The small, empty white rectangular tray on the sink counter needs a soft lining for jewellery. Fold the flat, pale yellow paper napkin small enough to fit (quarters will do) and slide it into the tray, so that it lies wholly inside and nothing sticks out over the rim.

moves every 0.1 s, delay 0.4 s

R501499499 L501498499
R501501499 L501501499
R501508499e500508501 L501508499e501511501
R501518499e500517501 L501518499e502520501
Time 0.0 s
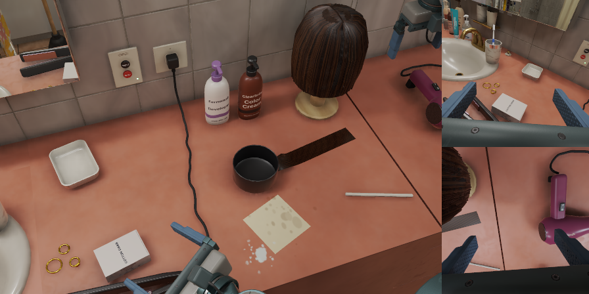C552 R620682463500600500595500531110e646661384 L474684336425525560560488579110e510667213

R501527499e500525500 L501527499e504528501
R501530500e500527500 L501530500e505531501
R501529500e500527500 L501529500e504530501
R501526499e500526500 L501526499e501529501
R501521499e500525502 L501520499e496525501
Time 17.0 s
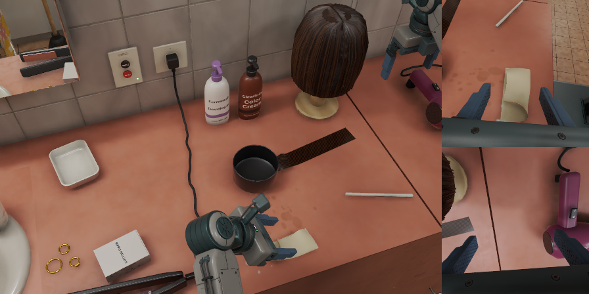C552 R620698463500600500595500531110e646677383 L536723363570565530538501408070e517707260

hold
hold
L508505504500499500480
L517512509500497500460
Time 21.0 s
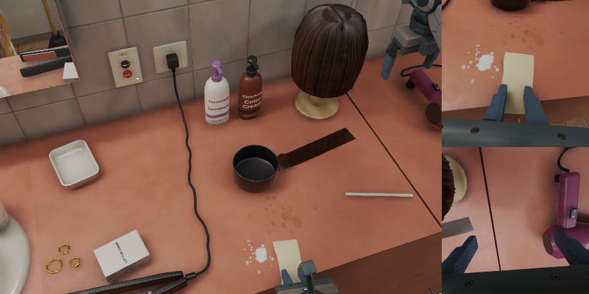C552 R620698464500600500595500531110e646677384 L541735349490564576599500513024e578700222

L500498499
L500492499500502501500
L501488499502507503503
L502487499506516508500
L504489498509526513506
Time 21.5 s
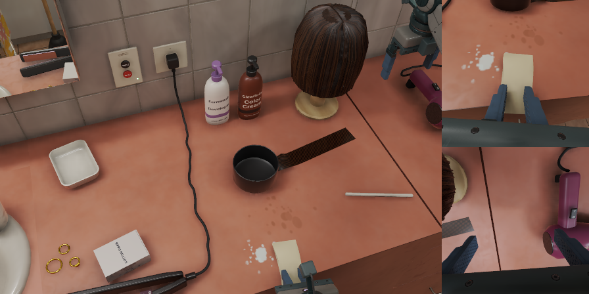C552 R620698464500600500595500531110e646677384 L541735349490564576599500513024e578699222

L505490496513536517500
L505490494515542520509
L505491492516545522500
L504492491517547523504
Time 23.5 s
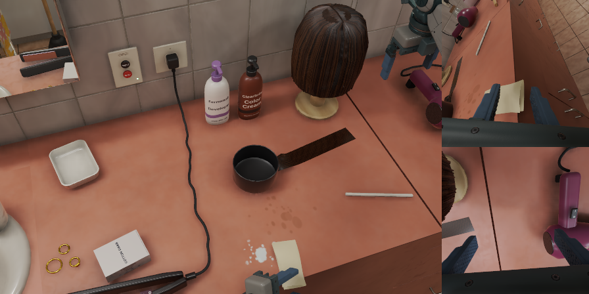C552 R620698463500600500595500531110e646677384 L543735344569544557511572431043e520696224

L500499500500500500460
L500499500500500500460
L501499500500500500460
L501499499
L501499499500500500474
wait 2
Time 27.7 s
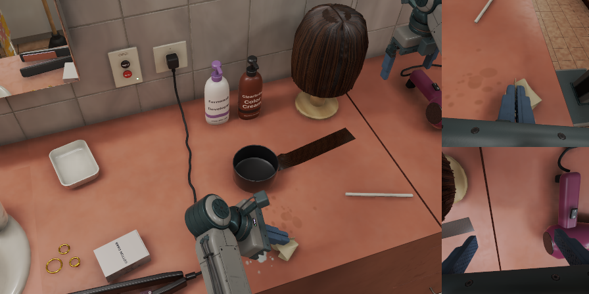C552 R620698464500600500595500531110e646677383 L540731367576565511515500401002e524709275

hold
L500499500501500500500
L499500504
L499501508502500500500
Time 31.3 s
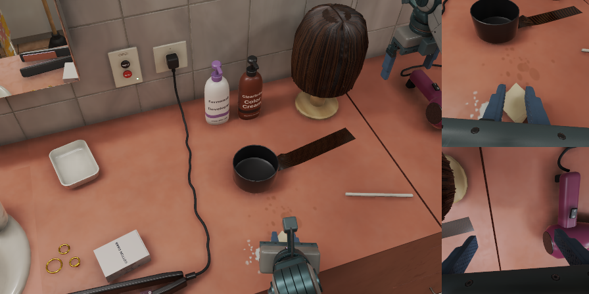C552 R620698464500600500595500531110e646677384 L538726366497564577600500505027e567709239

L500516498
L502513496500503500500
L503510493500508500500
L505505489500514500497
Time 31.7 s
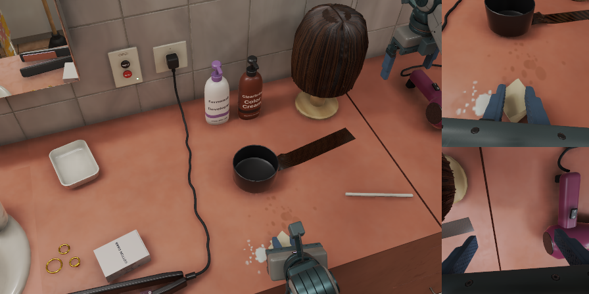C552 R620698464500600500595500531110e646677384 L538731366490564576599500513027e574708239

L507502485500519500496
L508501482500522500508
L509501480499524500500
L509501480499524500500
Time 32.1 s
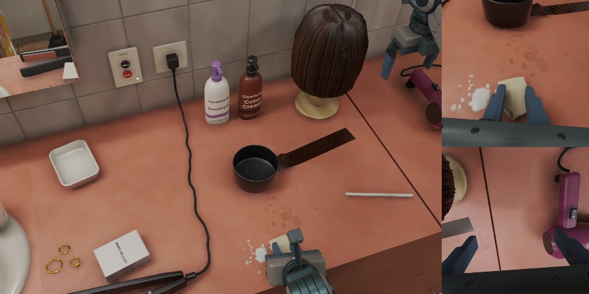C552 R620698464500600500595500531110e646677384 L539735364495564577600500506027e570707236

L509501480499523500503
L509501480499520500500
L508501481500516500500
L506501486500511500500
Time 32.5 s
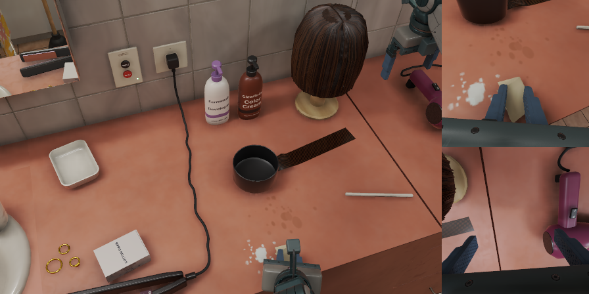C552 R620698463500600500595500531110e646677384 L541735358515564576598500481023e555706229

hold
hold
L501501498
hold
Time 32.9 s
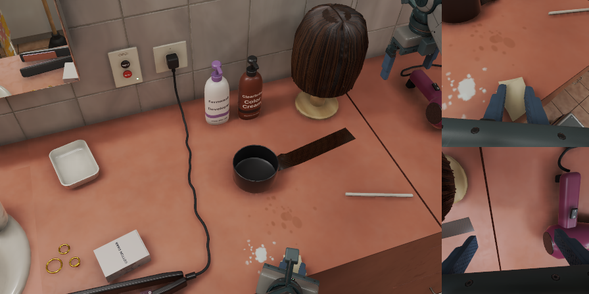C552 R620698463500600500595500531110e646677384 L544735353529563572593500462026e545703224

hold
L502501496
L502501494
L503501492499500501500
L503500492
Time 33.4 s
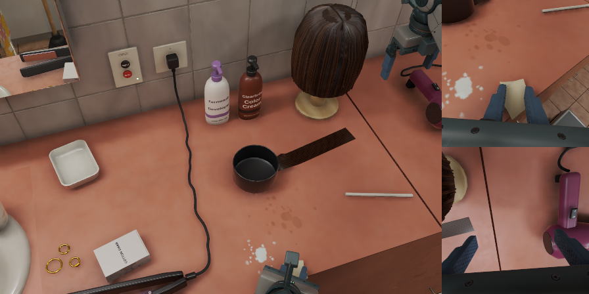C552 R620698464500600500595500531110e646677384 L544735352530563571592500460026e544702224

L503495494500501501500
L503490496502503503504
L503486497507510507500
L504485496513518513508
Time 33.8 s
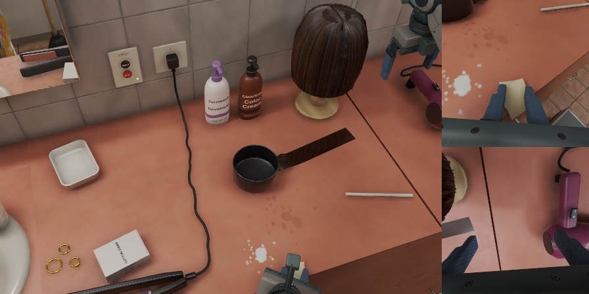C552 R620698463500600500595500531110e646677384 L544735350530564571592501460026e544702222

L505487494520528519500
L506488491526534524509
L505492488528538526500
L504495486529538527503
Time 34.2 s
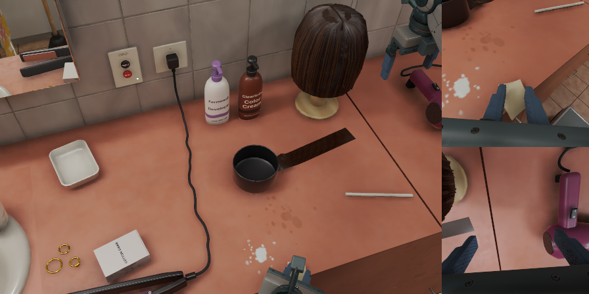C552 R620698464500600500595500531110e646677384 L545732349533561572587509452030e542700220

L502499486527535525500
L501503488523530521500
L499506492517521515500
L499509497510514509500
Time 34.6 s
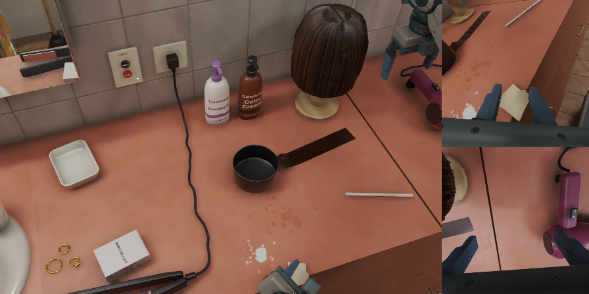C552 R620698463500600500595500531110e646677384 L547729346545552573560543433042e535697217

L498512502505507505500
L498513505
L499510505
hold
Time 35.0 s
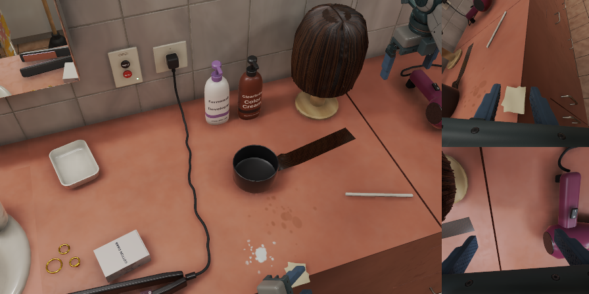C552 R620698463500600500595500531110e646677384 L547731343557545569526570433042e526693216

hold
hold
hold
hold
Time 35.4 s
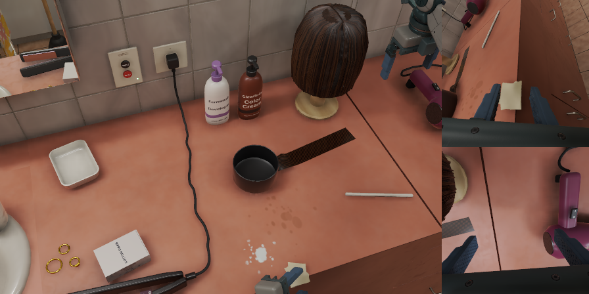C552 R620698464500600500595500531110e646677384 L546735344559545567521572434042e527695219

hold
hold
hold
hold
hold
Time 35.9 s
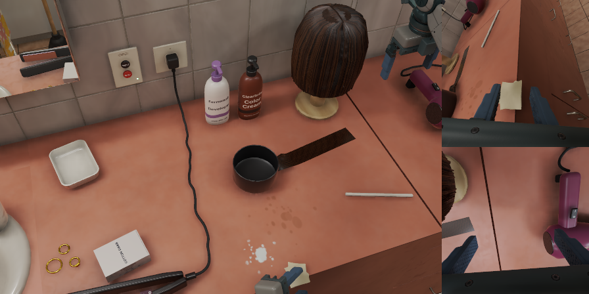C552 R620698463500600500595500531110e646677384 L546735345559545567521572434042e527696219

hold
hold
hold
hold
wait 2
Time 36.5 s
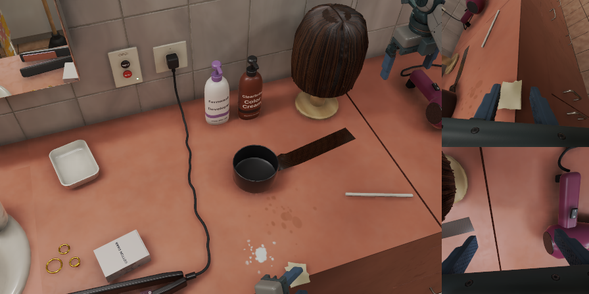C552 R620698463500600500595500531110e646677384 L546735345559545567521572434042e527696219

hold
hold
hold
hold
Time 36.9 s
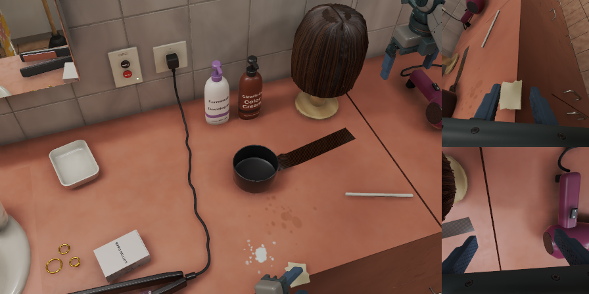C552 R620698463500600500595500531110e646677384 L546735345559545567521572434042e527696219

hold
hold
hold
hold
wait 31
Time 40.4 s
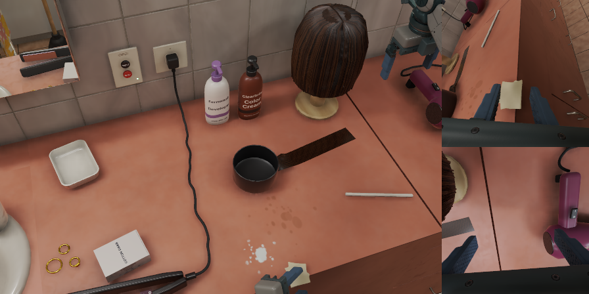C552 R620698463500600500595500531110e646677384 L546735345559545567521572434042e527696219

hold
hold
hold
hold
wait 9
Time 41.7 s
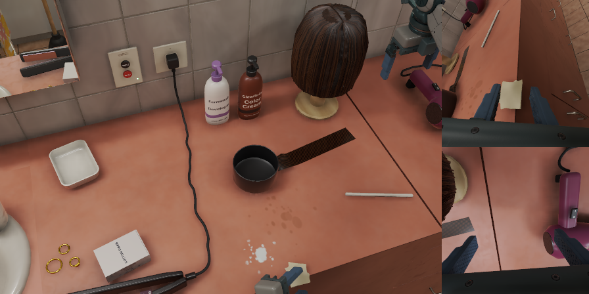C552 R620698463500600500595500531110e646677384 L546735345559545567521572434042e527696219

hold
hold
hold
hold
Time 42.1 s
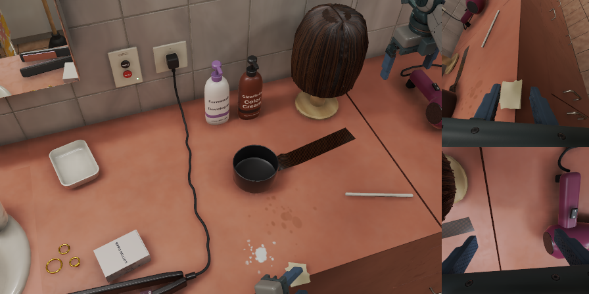C552 R620698463500600500595500531110e646677384 L546735345559545567521572434042e527696219

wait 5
L501499499500500500460
hold
hold
hold
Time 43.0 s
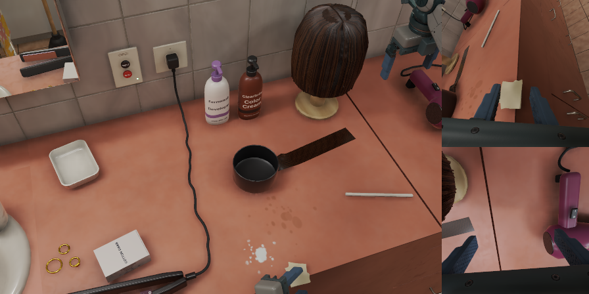C552 R620698463500600500595500531110e646677384 L546735345559545567521572434042e527696219

hold
hold
hold
L500497500497500499500
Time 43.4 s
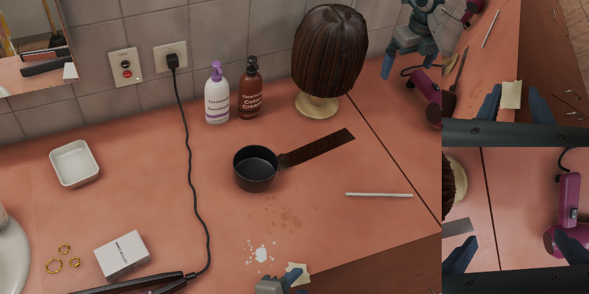C552 R620698463500600500595500531110e646677384 L546735345559545567521572434016e527696219

L499488502493500498500
L498477504489500497500
L497467507486500496500
L496459510484500495500
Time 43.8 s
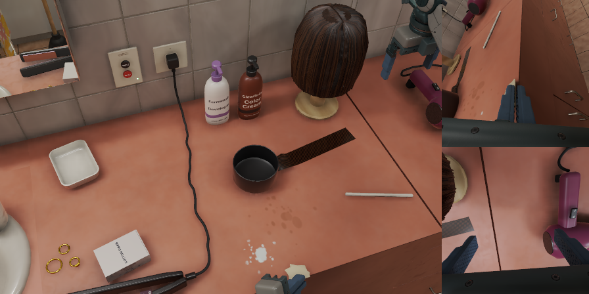C552 R620698463500600500595500531110e646677384 L546734345559544568521573434003e527696219

L494451514481500493500
L484451520481496492500
L468456526484491492500
L451468532488484493500
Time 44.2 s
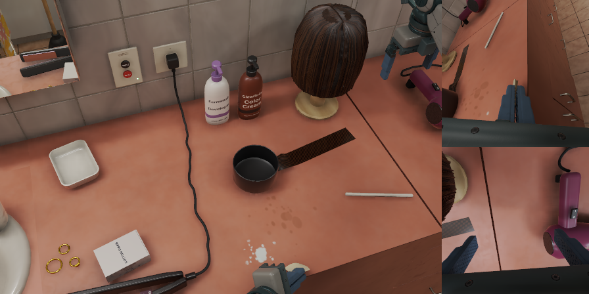C552 R620698464500600500595500531110e646677384 L545727347560550562523563426002e522695221

L437481535493479494500
L428490537497475496500
L424494537499474496500
L422496538499473497500
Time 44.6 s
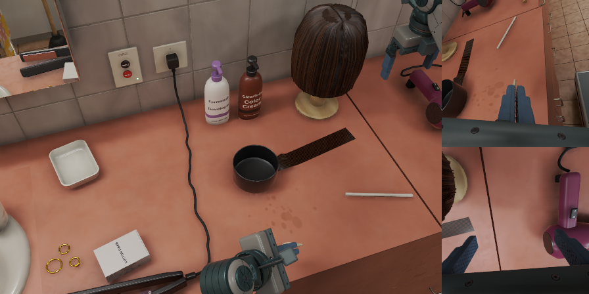C552 R620698464500600500595500531110e646677384 L538712354562557554532545417002e508694233

L422497538499473497500
L422497538499473497500
L422497537499473497500
L421497537499473497500
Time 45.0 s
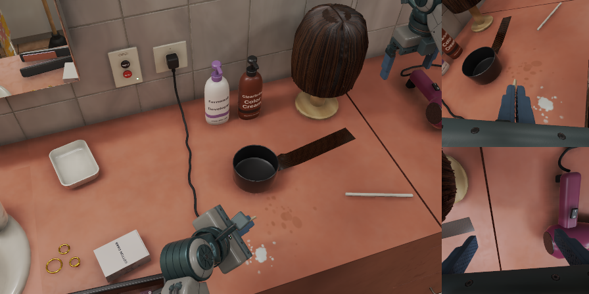C552 R619698463500600500595500531110e646677384 L512708368547557568559537428002e490685241

L421497536499473497500
L421497536499473497500
L422498535498473497500
L422498535498473497500
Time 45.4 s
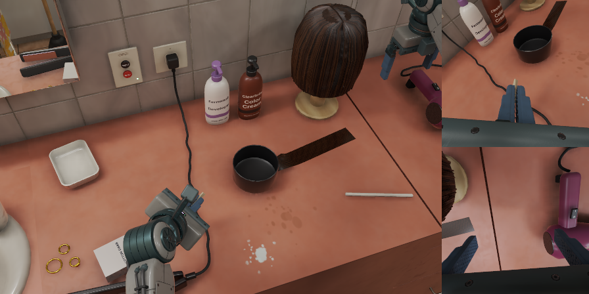C552 R619698464500600500595500531110e646677384 L486708381527557578579533448002e486684249

L422498535498473497500
L423499534498472497500
L425501533498472497500
L430506530498471497500
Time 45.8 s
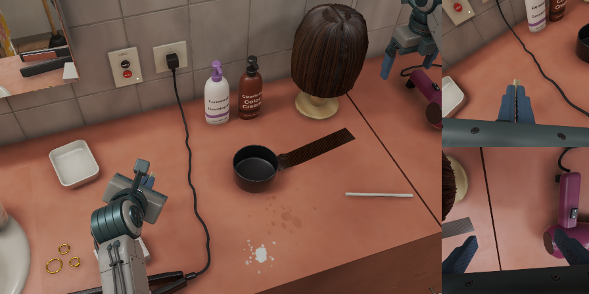C552 R619698463500600500595500531110e646677383 L459707394505558581592529474002e485686263

L435510527498470497500
L445513522498471497500
L456512518498475498500
L472509512499483498500
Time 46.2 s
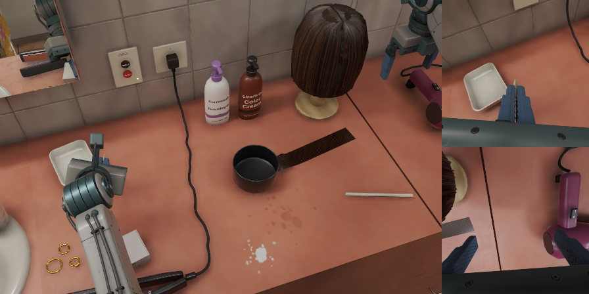C552 R619698463500600500595500531110e646677383 L434707405483560578597524503002e485686282

L486505506
L496502501499496500500
L501500499
hold
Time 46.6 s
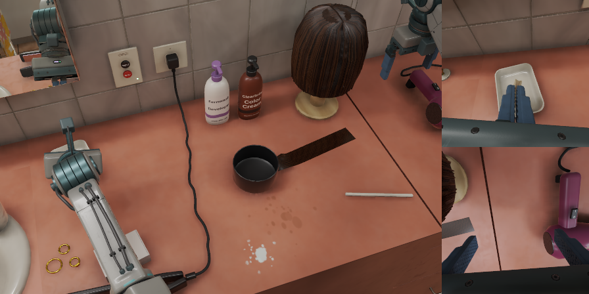C552 R619698464500600500595500531110e646677383 L417711412464562569593521530002e487683299

hold
L502499500
hold
hold
